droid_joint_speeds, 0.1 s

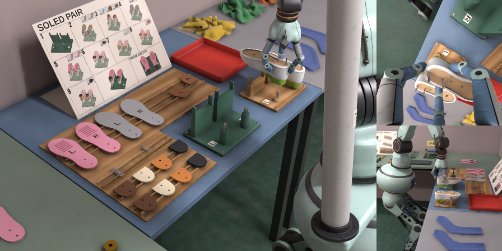R joints 38 14 120 10 39 -46, 302 -251 137, 0 0 -100, 100 1 0, 49, tips 0 -36 146, 28 16 147, -25 13 146. Torso joints 223. Base. Camera -301 861 849, 52 -60 -61, -75 -66 1

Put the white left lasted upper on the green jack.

[-0.35, -0.43, 0.23, -0.10, 0.16, 0.44, 0.76, 0.000, 0.000, 0.000, 0.000, 0.000, 0.000, 0.000, 0.000, 0.000, 0.000, 0.000, 0.000, 0.00]
